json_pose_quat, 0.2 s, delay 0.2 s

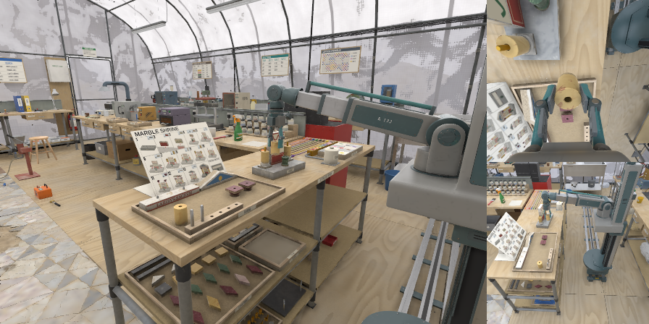R 652 105 1049, 0 0 -100, -100 4 0, 41. Base. Camera -16 1086 1294, 64 -72 -27, -75 -66 0
{"arm": {"position": [0.652, 0.105, 1.049], "rotation": [0.001, -0.692, 0.722, 0.001], "gripper": 0.041}, "base": [0.000, 0.000, 0.000]}

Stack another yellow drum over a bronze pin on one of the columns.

{"arm": {"position": [0.656, -0.015, 1.077], "rotation": [0.001, -0.685, 0.729, -0.002], "gripper": 0.031}}
